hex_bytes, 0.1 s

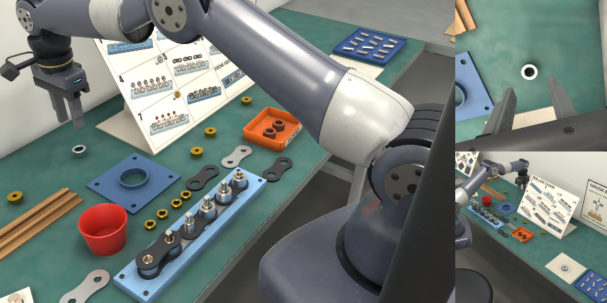R -326 501 767, 1 100 -1, -82 1 58, 42. Base. Camera 593, 0 61 80, 100 0 0

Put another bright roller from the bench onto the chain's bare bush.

7FA8018548008008009E2800800800
